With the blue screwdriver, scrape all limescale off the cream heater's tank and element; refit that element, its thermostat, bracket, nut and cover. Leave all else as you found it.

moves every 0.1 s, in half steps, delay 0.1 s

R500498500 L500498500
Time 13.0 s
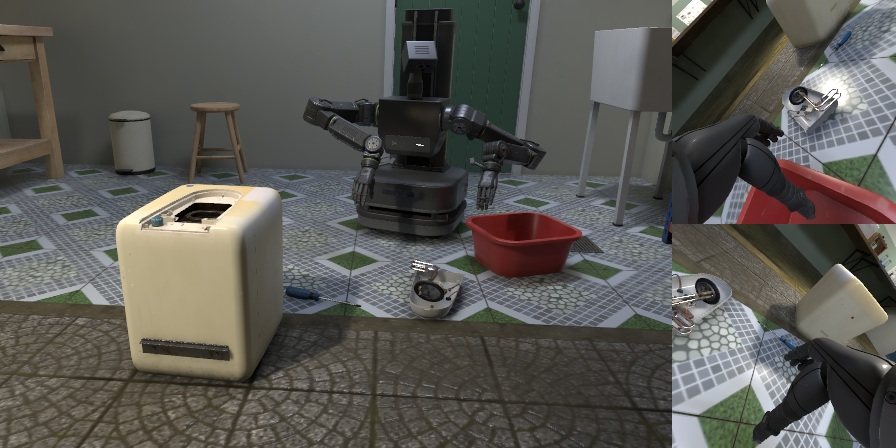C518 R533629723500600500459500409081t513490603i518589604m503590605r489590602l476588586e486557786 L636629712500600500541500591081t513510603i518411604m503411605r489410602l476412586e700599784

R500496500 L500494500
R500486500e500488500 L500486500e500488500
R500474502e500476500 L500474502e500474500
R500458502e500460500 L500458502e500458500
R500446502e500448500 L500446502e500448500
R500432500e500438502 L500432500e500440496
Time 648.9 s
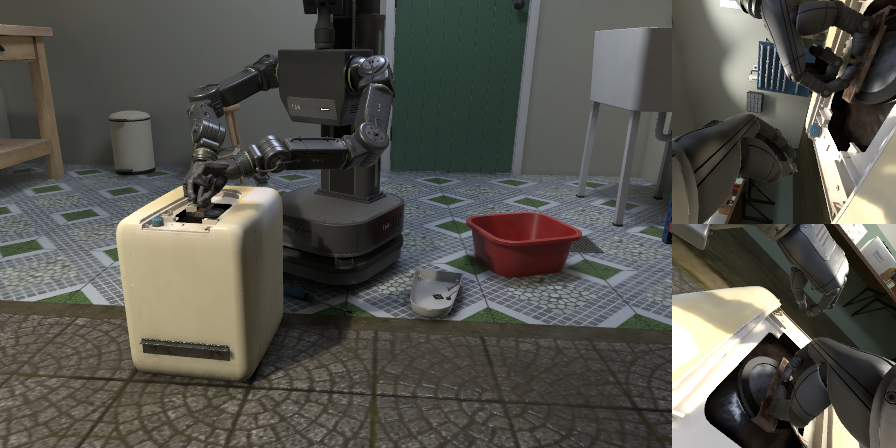C518 R422594575499600493489493401003t514527590i515547592m505536562r492534555l482533550e405539673 L426578544456567440589541480003t512468605i520453605m505453605r492466555l482467550e526558608

Rt501502499i501497498
Rt501508496i501492495m500500498r500501498l501500499
Rt502513494i503487492m500500497r500500497l501500498
Rt502514494i503487492
Ri503486492m500500497r500500498l501500498
Rt502514493m500500497r500500498l501500498
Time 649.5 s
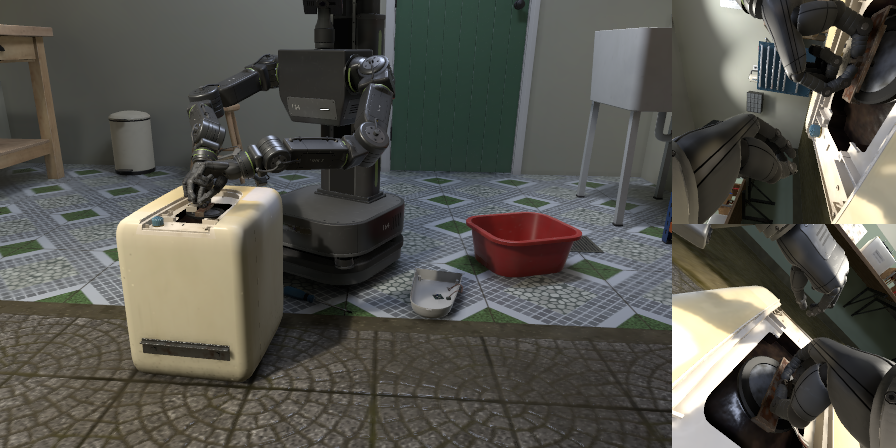C518 R422594575499600493489493401001t514528589i516546591m506536560r492534553l483533548e405539673 L426578544456567440589541480003t512468605i520453605m505453605r492466555l482467550e526558608

Ri503486491r500500498
Rm500500497r500500498l500500498
hold
Rm500500497r500500498l500500498
R500504502500508500500e502496498
R500504502498520500500
R500504502500530500500m500501499r500501499l500501499
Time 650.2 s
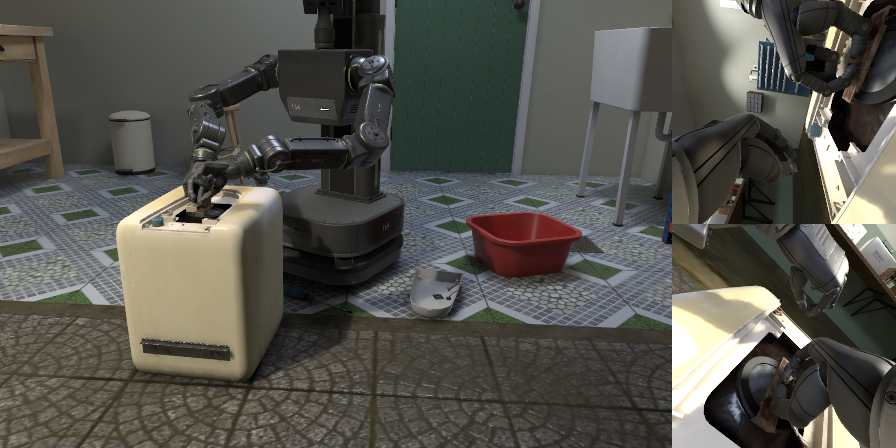C518 R422594575499600493488493401001t514528590i516546591m506536554r492533549l483533544e405538673 L426578544456567440589541480003t512468605i520453605m505453605r492466555l482467550e526558608

R502504502500538500500
R502504502500542500500
R502504504500542500500
R500504504500544500500m500501499r499501499l500501499
R500506504500544500500
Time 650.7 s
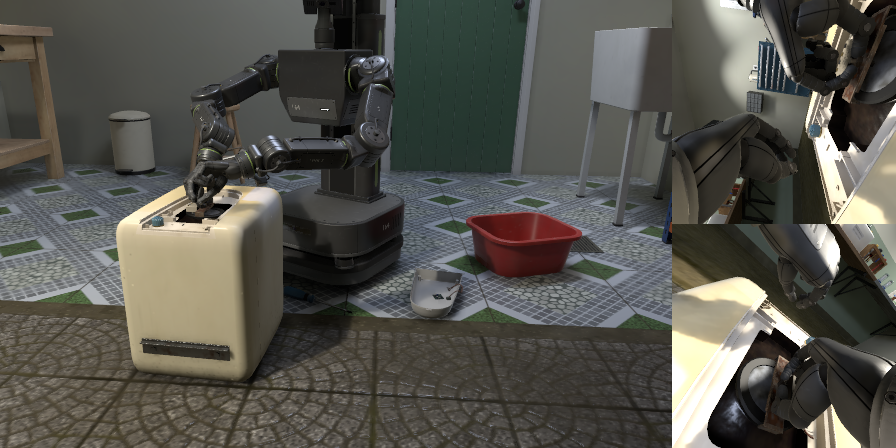C518 R422594575497600493466493406002t513528590i516546591m506537553r492534548l482534544e407538671 L426578544456567440589541480003t512468605i520453605m505453605r492466555l482467550e526558608

R500506504500544500500
R500506504500544500500
R500506504500544500500
R499506506500544500500t507515493r500501499
R499506506500538500500
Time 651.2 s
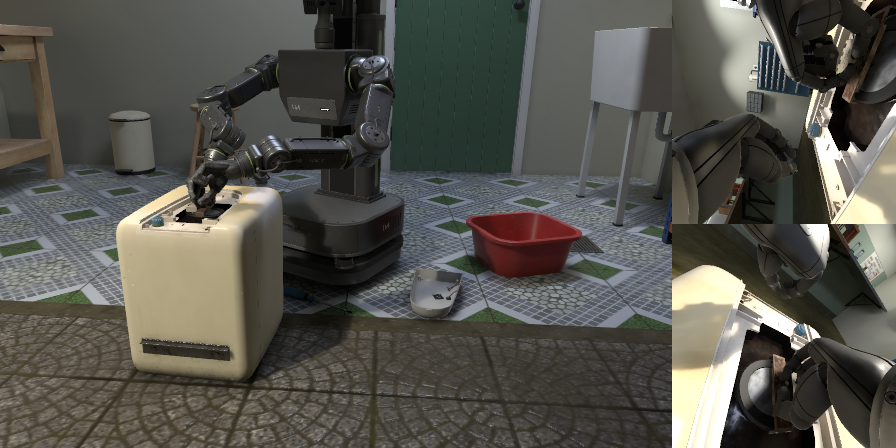C518 R422594575496600494441493419002t510528590i516547592m506538552r491535547l482535543e412539668 L427578544456567440589541480003t512468605i520453605m505453605r492466555l482467550e526558608

hold
hold
R497506506500508500500
hold
hold
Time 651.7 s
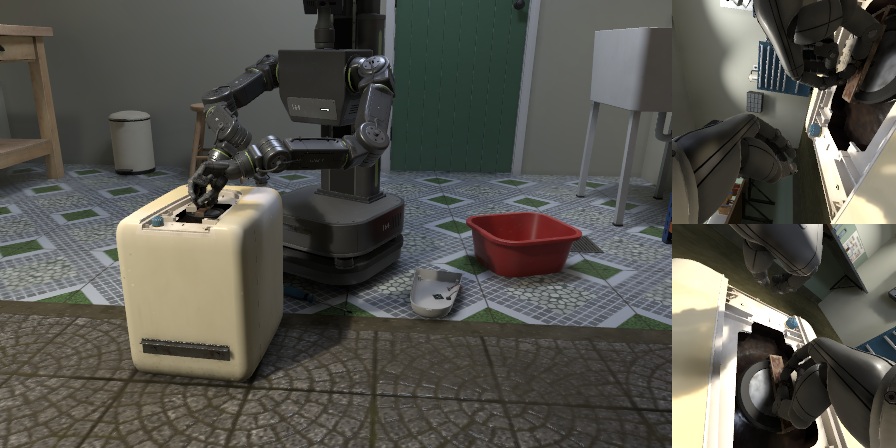C518 R422594575495600495430492429002t512528590i516547592m506538552r491536547l482535543e417539666 L427578544456567440589541480003t512468605i520453605m505453605r492466555l482467550e526558608

hold
Rt504508497i501492496
Rt499500500i500499500
Rt500499500i500501500
Rt499498500i499502500
Rt500497500i500503500
Rt499496500i499504500
Rt500492501i498509500m500499504r500499503l500499501
Rt502491502i498511501m500499505l500499504
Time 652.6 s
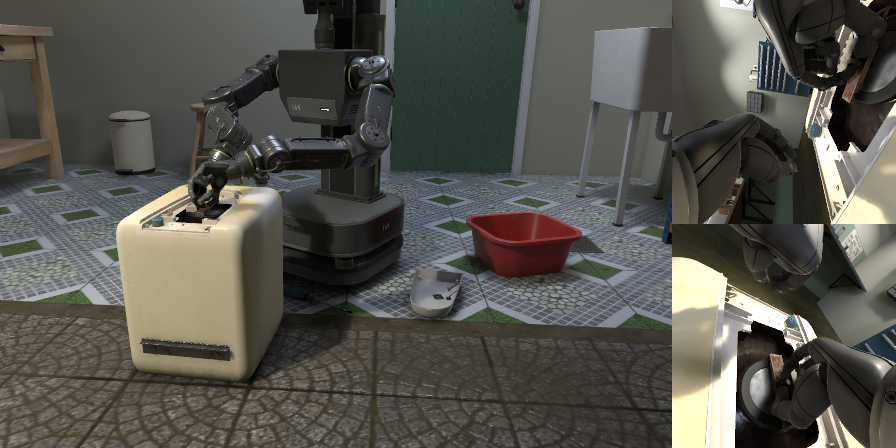C518 R422594575495600495429492430004t512527589i517548591m506538552r491536547l482535543e417540666 L427578544456567440589541480003t512468605i520453605m505453605r492466555l482467550e526558608

Ri498511501r500499506
Rt503493503i497511502m500500505r500499505l501499505
Ri497508502m500500505r500500503
Rt502495502i496507502r500500502l501499503
R496504504t502496502i497506503r500500502
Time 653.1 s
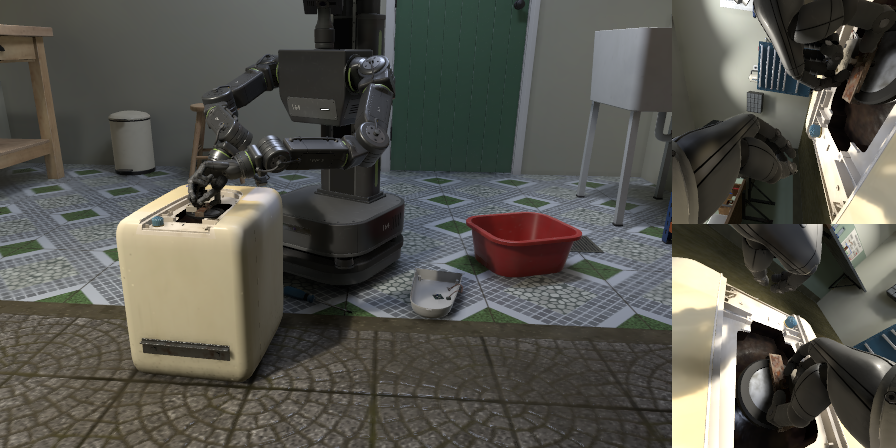C518 R422594575495600495429492430014t514521590i515556590m506537560r492534553l482533548e417539666 L427578544456567440589541480003t512468605i520453605m505453605r492466555l482467550e526558608

R496502504i497506503m500500501l500500501
R496498504t502497502
R494492501i497505503e498490498
R494484501500492500500t501498501
R494476501500478500500i497504503
R494468501500464500500t499502500
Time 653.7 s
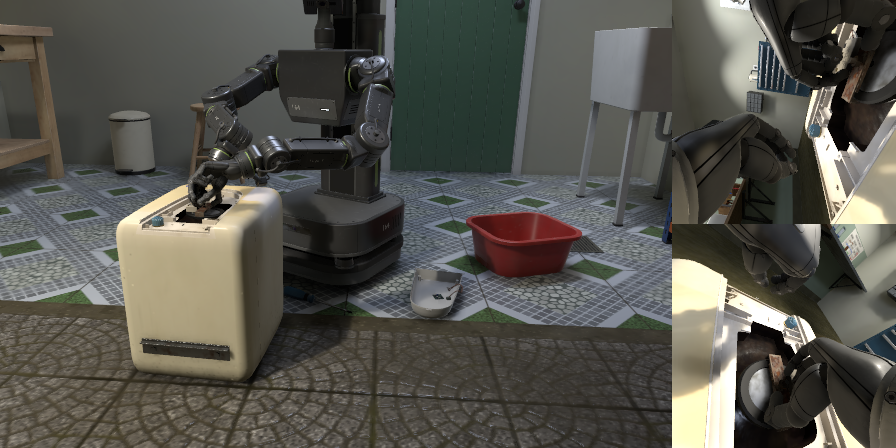C518 R422593575495600495430493429016t515518591i514557592m506537562r492534555l482533550e416539666 L426578544456567440589541480003t512468605i520453605m505453605r492466555l482467550e526558608

R498468502500454500500t499505499i499500500
R500472500498450500500i501496498
R500480500498448500500i501495498
R500486502498456500500
hold
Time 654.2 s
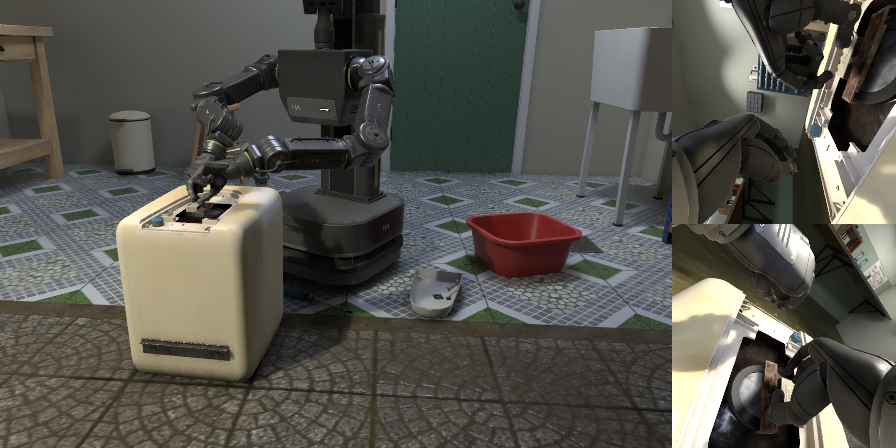C518 R422588575496600494452492413013t515522591i514558592m506537562r492534555l482533550e408536669 L426578544456567440589541480003t512468605i520453605m505453605r492466555l482467550e526558608

hold
hold
hold
hold
hold
hold
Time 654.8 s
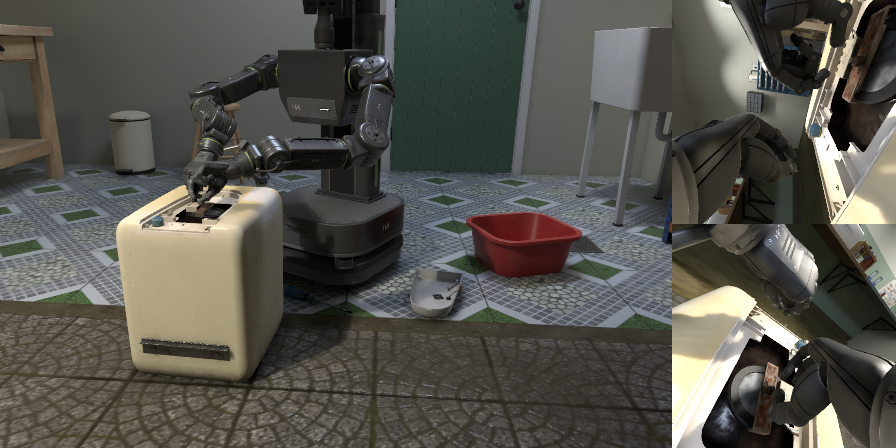C518 R422587575497600493463492407011t515523591i514556592m506537562r492534555l482533550e406536671 L426578544456567440589541480003t512468605i520453605m505453605r492466555l482467550e526558608

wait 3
R500500500500486500500
R500500500500474500500
R500498500500464500500e487494509
R500498500500462500500
R500496500500472500500
hold
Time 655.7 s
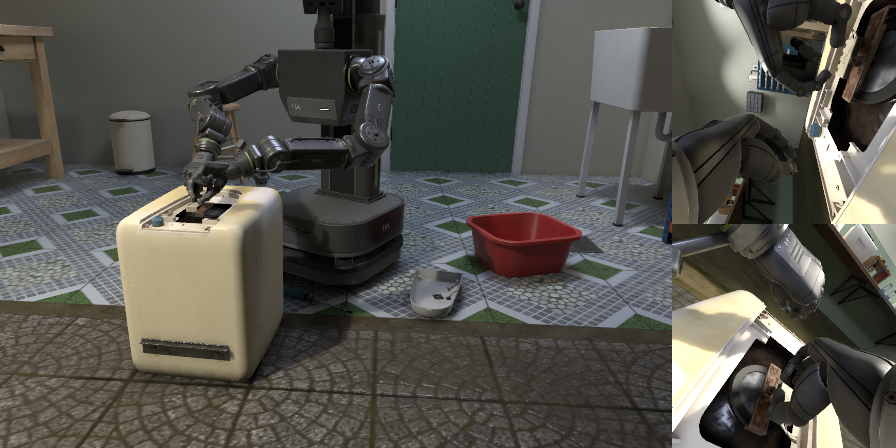C518 R422587575498600493478492403011t515523591i514556592m506537562r492534555l482533550e404535672 L426578544456567440589541480003t512468605i520453605m505453605r492466555l482467550e526558608

R500498502
hold
hold
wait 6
Rt508505502i499506503m499500504r500499501
Rt528518500i500523508m498506524r500499513l500500504
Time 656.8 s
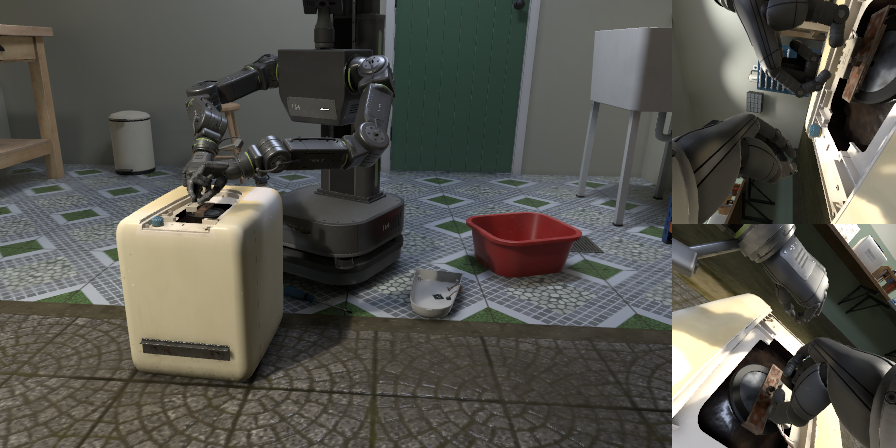C518 R422587575498600493484493402011t515523591i514556592m506537562r492534555l482533550e403535673 L426578544456567440589541480003t512468605i520453605m505453605r492466555l482467550e526558608

Rt539534492i501550499m497540543r498516537l498504521
Rt533546479i504555487m498578529r494558542l490531537
Rt511549471i507541482m497581504r494585516l487563524
Rt493537475i508519487m502554485r496570495l487564504
Rt491519486m502521487l489541488
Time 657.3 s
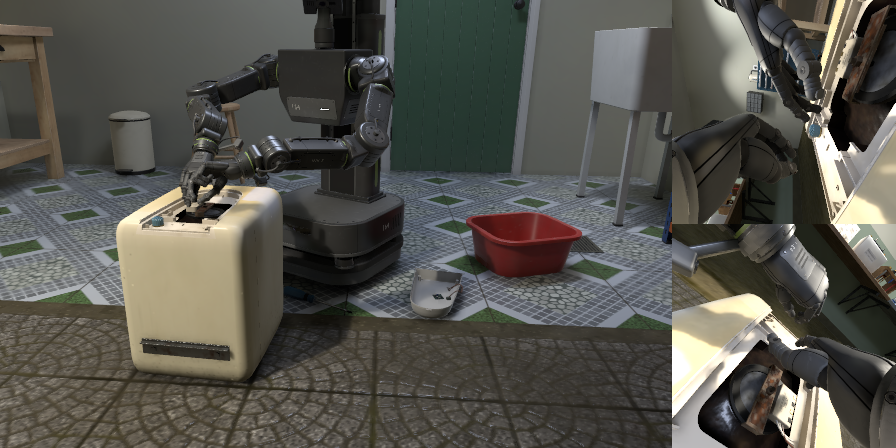C518 R422587575498600493484493402028t559575569i518617585m502613598r486598598l474574588e403535673 L426578544456567440589541480003t512468605i520453605m505453605r492466555l482467550e526558608

Rt495503499i500494506m502501499r500508494
Rt497489508i493470521m500472513r501485509l499498501
Rt491476512i492442525m500429505r503445512l503472512
Rt480466509i495431515m501421476r505421485l510441500
Rt473463498i499447503m502444461r505436462l513440475
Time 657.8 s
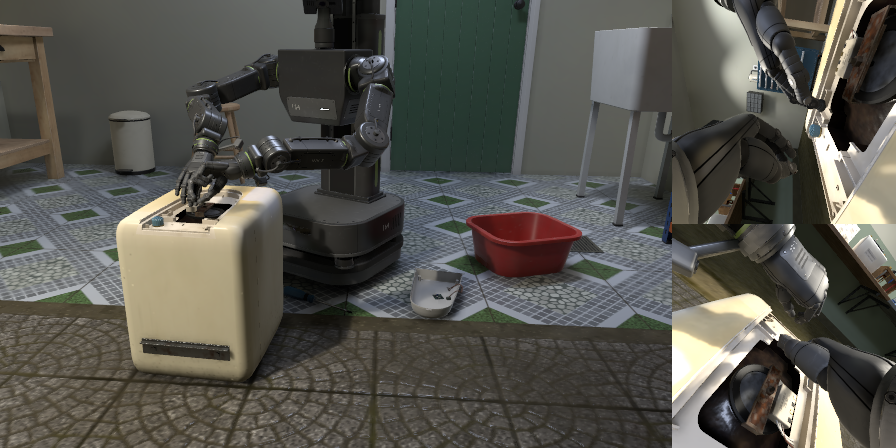C518 R422587575498600493484493402000t544572573i514582606m503575604r487583601l469584585e403535673 L426578544456567440589541480003t512468605i520453605m505453605r492466555l482467550e526558608

Rt479473495i501472497m502478468r503469457l508461465
Rt487484496l505488475
Rt494493498m500498494l503499490
R500498500498498500500t497498498l501500496
R507498495488498501500t499498499i500497499m500500497r500500499
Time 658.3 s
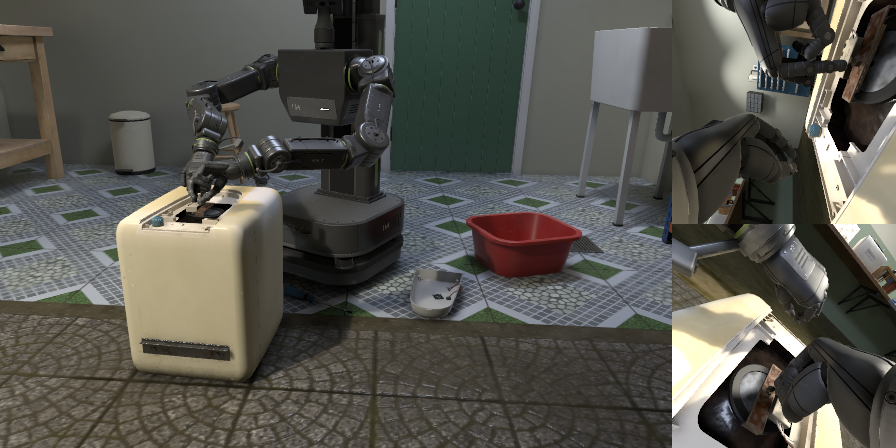C518 R422587575498600493484493402000t519539569i515542605m505536564r492534556l481532552e403535673 L426578544456567440589541480003t512468605i520453605m505453605r492466555l482467550e526558608

R516500488475498503500t499499499
R519510490473498503500
R515522496
R508522501490500501500
hold
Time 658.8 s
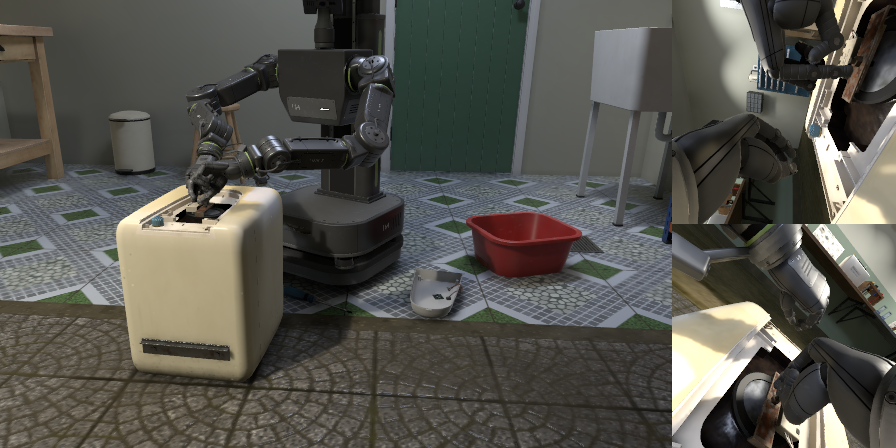C518 R424589573497598481486481403000t518537568i514540605m505537563r492534556l481533551e403538674 L426578544456567440589541480003t512468605i520453605m505453605r492466555l482467550e526558608

hold
hold
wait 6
R495498506
R491498511
hold
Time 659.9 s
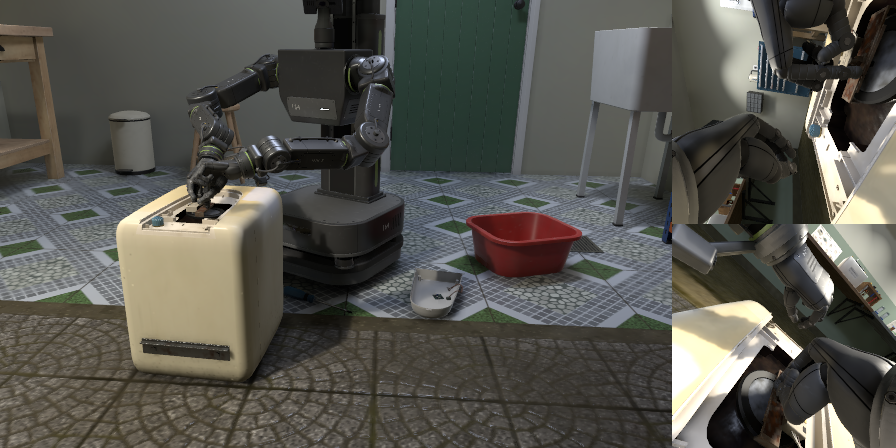C518 R424590573497598480486480403000t518537568i514540605m505537563r492534556l481533551e403540675 L426578544456567440589541480003t512468605i520453605m505453605r492466555l482467550e526558608

R493498507
hold
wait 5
Ri500498499
hold
R496500504i500497499
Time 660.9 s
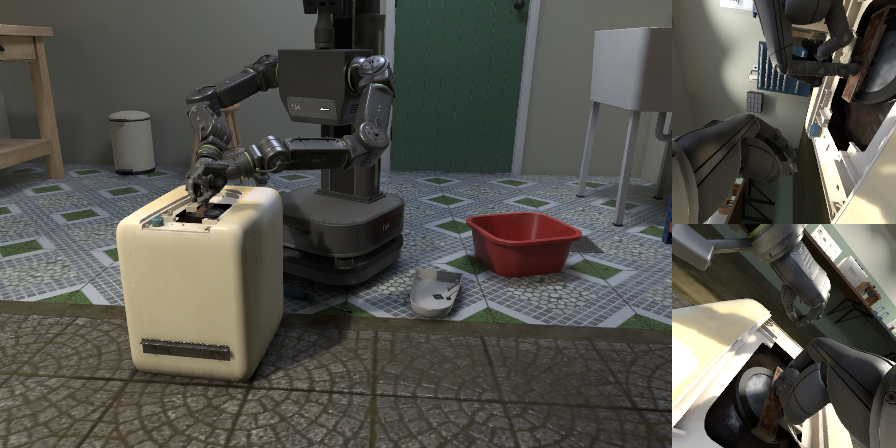C518 R423590574497598480486480403000t518537568i514541605m505537563r492534556l481533551e402540676 L426578544456567440589541480003t512468605i520453605m505453605r492466555l482467550e526558608

R492500503i500499500
Ri500499500
Ri501496499
Ri501495498
Ri501494498
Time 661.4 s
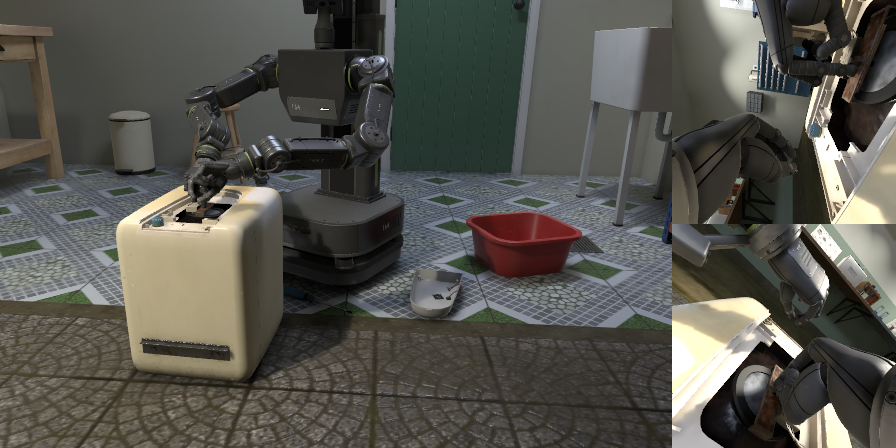C518 R422590574497598480486480403000t518537568i514543605m505537563r492534556l481533551e401540676 L426578544456567440589541480003t512468605i520453605m505453605r492466555l482467550e526558608

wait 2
Ri501494498
hold
Ri501493498
hold
Ri501493497
R498498504
R496500504i501492497
R493500505i501494498
R493500505
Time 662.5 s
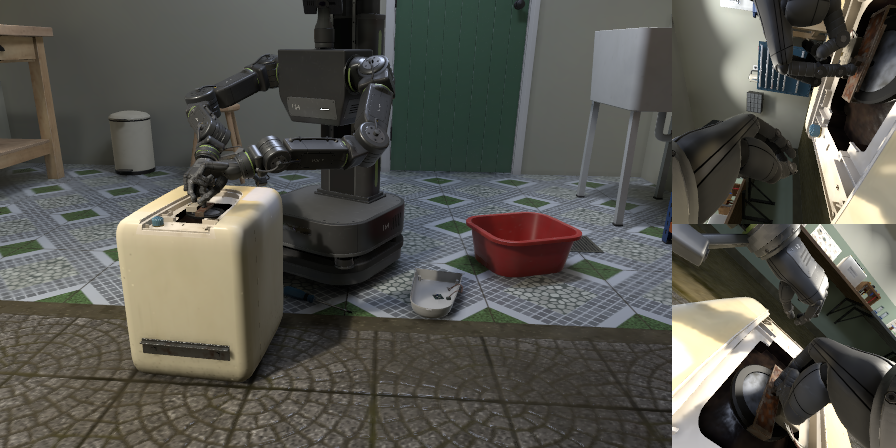C518 R422590574497598480486479403000t518537568i514542605m505537563r492534556l481533551e401540676 L426578544456567440589541480003t512468605i520453605m505453605r492466555l482467550e526558608

Ri501492497
hold
Ri502491496
Ri502490496
hold
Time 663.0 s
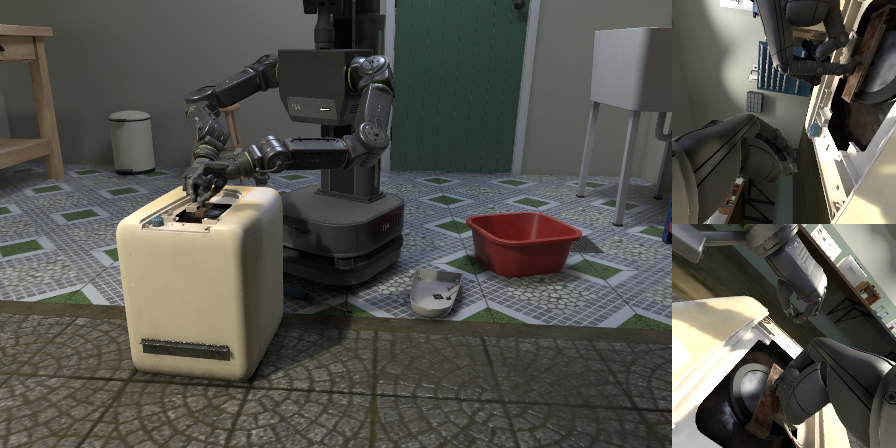C518 R421590574497598480486479403000t518537568i514542605m505537563r492534556l481533551e401540676 L426578544456567440589541480003t512468605i520453605m505453605r492466555l482467550e526558608

Ri501492497
hold
Ri501490496
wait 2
R494500499
R490498497i502489495
hold
R494498499i502490495
Ri501494497
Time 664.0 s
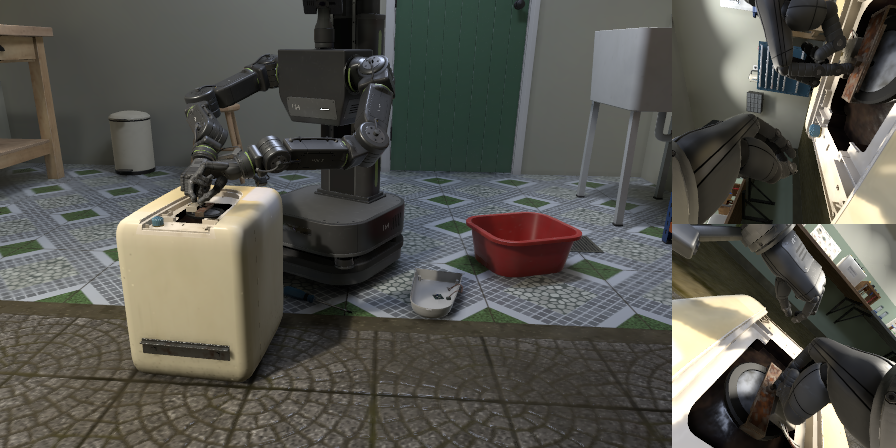C518 R420590574497598480485480403000t518537568i515537603m505537563r492534556l481533551e401540676 L426578544456567440589541480003t512468605i520453605m505453605r492466555l482467550e526558608

hold
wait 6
R502492500
R500480498i501496498
R500458498e494476495
R500436498e491464495
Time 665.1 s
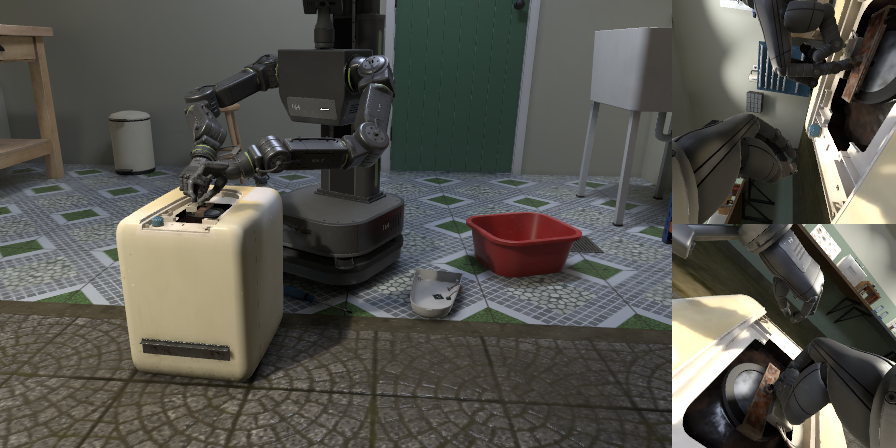C518 R419590573497598480485480403000t518537568i516533601m505537563r492534556l481533551e401539676 L426578544456567440589541480003t512468605i520453605m505453605r492466555l482467550e526558608

R500414498i499501501e486452496
R500406500i499506503
R500424500i499507503
Ri499506502
R500478502i499504502
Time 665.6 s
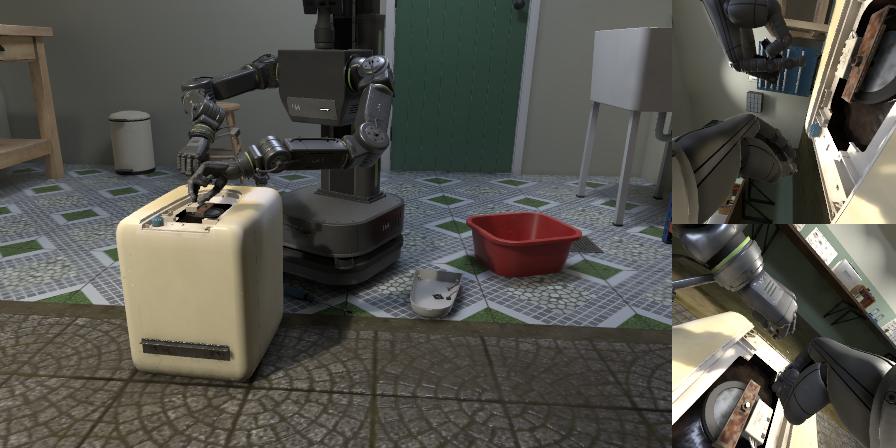C518 R419576573497598480485479403000t518537568i516536603m505537563r492534556l481533551e398531675 L426578544456567440589541480003t512468605i520453605m505453605r492466555l482467550e526558608

hold
hold
hold
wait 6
Rt499500505i499506502m500500503
Rt498494523i499522504m499503517r500498509l500499503
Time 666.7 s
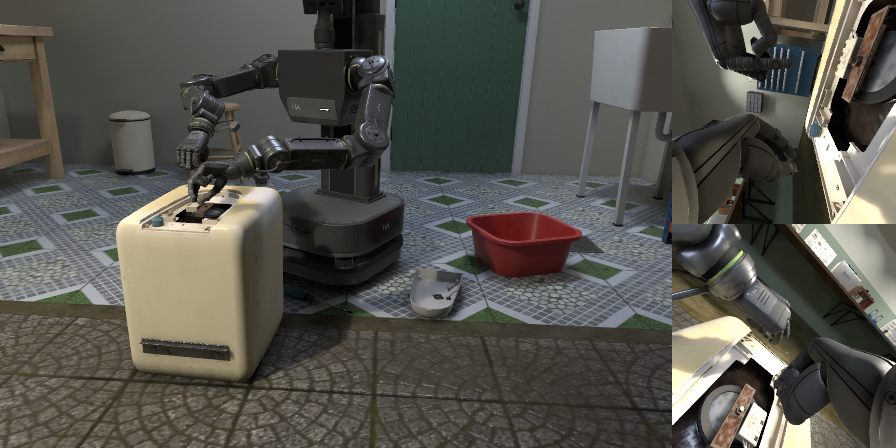C518 R419573573497598480486480403000t518537568i515540605m505537563r492534556l481533551e398530676 L426578544456567440589541480003t512468605i520453605m505453605r492466555l482467550e526558608

Rt496475535i500537502m498522535r499505529l501499519
Rt496459531i502537500m498542538r498533545l498518538
Rt497458515i502529496m499549525r498557537l495548534
Ri502518496m500531509l493553518
Rt499487497i503511497m500517500r500526502l497536501
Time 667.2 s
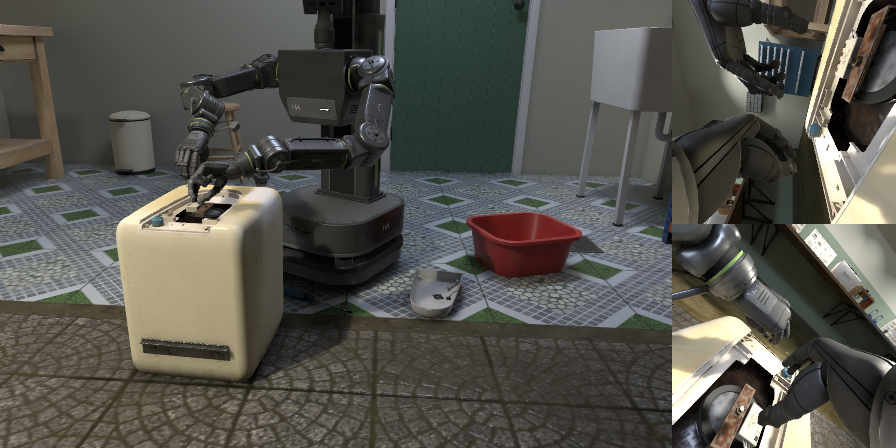C518 R419573573497598480486480403070t513498605i515581606m503579605r489572604l478559592e398530676 L426578544456567440589541480003t512468605i520453605m505453605r492466555l482467550e526558608

Ri502506498m500507500r500510498l500515495
Rl501507496
Rt500499500 Li500499501
Lt500507502i500490503m499505496
Lt500522502i499476503m499512483
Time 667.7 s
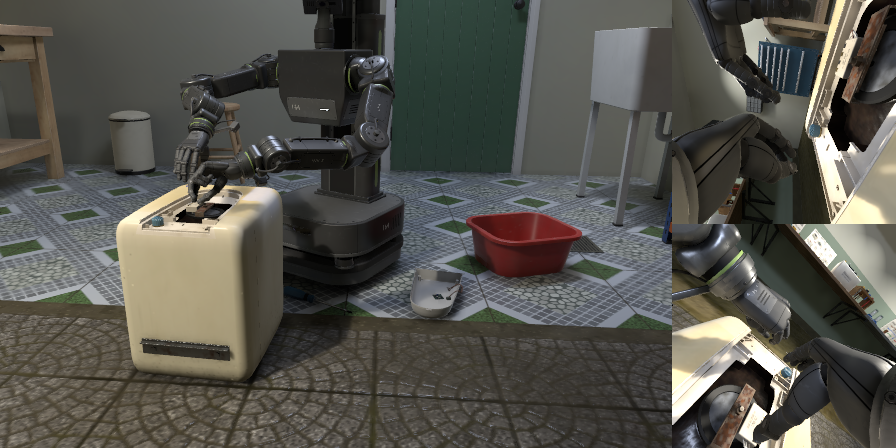C518 R419573573497598480486480403081t512489603i517586605m503590605r489590602l477585587e398530676 L426578544456567440589541480003t512468605i520453606m505453605r492466555l482467550e526558608

Lt500535500i494465499m500513467
Lt500535497i494467496m501505464
Lt500524496m501500476
Li496491497
Li498498499m500499497
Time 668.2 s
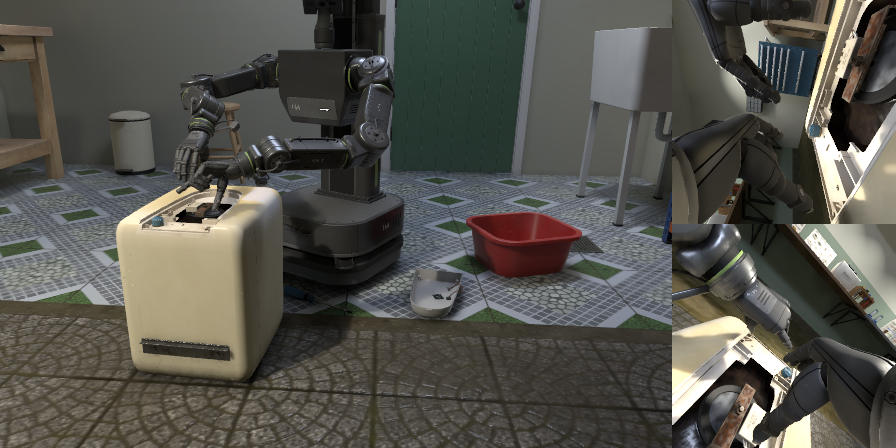C518 R419573573497598480486480403081t513489603i517586605m503590605r489590602l477585587e398530676 L426578544456567440589541480057t512507604i515412604m505465565r492466555l482467550e526558608

Lm500499498
hold
Lm500499499
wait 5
R485500528493512493500t500504501i500497500m500495500r500496500l500495502 L500464502t501491501i500509501
R467500557487524486500t500510501i500492500m500490500r500490500l500491504 L500430502t501485501i500515501
R453502579482534480500t500512501i500491500m500488500r500488500l500488504 L500400502t500484501i499516501
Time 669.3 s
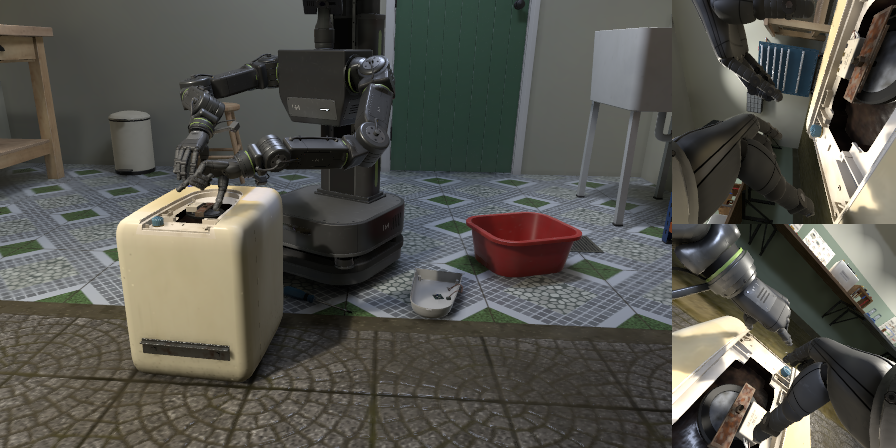C518 R418573574498598479483478404081t513491604i517583606m503587605r489588602l477582589e397530676 L426576544456567440589541480054t513506604i513416605m505463562r492466555l482467550e526558608

R447502589480538478500t500513500m500488500r500489500l500489502 L502398500t500487500i500513500
R447502593480540478500t500512500i501493499m500488500r500489500l499496500e443536594 L502438500t500487500i500512500
R447502593480540478500t500512500i500490500m500488500r500488500l499500499e449534597 L500486502t500487499i501512499m500500499r500500499
R447504595480540478500t500506500i500491500m500495500r500495500l499503498e457532596 L500514502t500498500i500501500m500501500r500500501
R447504593481540476500t500505500i500496500m500495500r500495500l499503498 Lt500498500i500501500m500501500
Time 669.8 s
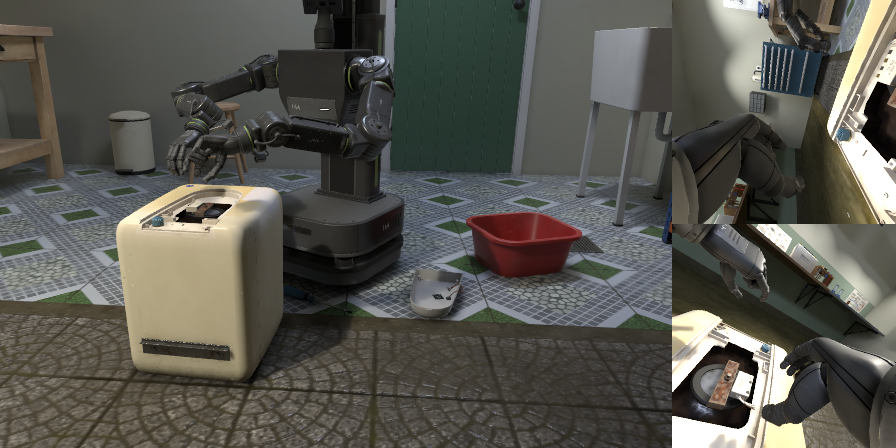C518 R409574591505594466456471415047t513510604i518569606m503569605r489569602l478568594e386537693 L426564544456567440589541480022t513485604i513438605m505463562r492466555l482467550e527553605

R447504593481540476500t500504500i500499500m500498500l499500498 Lt501487498i501515497m500500499r500500499
R445504592481540476500t501516498i500493499m500494499 Lt500499500i500501500m500499500r500500499
R447504595480540478500t500502500i500497500m500499500l500503498 Lt501490499i501509499m500499499
R447504595480540478500t500497500i500500499l500501499 Lt499506501i499492502m500500501r500500501
R447504593480542478500i500503500e485512593
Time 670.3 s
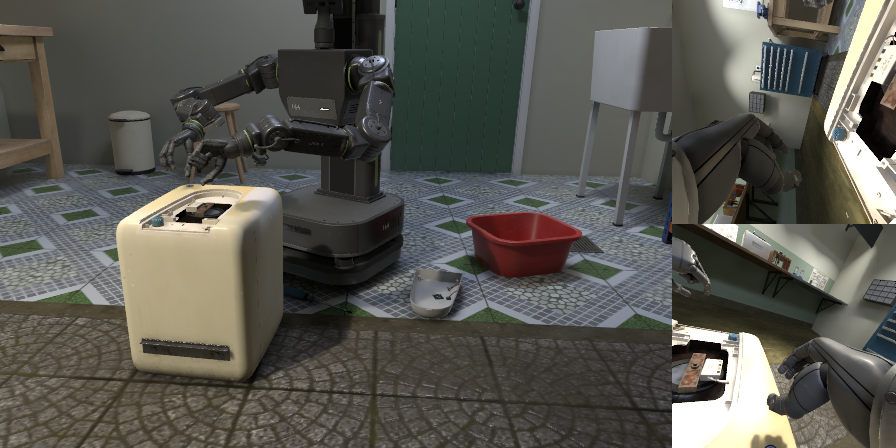C518 R399574608508587452431470434032t513520604i517563605m503564605r490567602l477569592e379543712 L426566544456567440589541480013t513478604i513443604m505463562r492466555l482467550e527554605

R447504593480542478500
R447504593480542478500
R449504593480540478500
R449506593480540478500 Lt500501500
R449504591480540478500
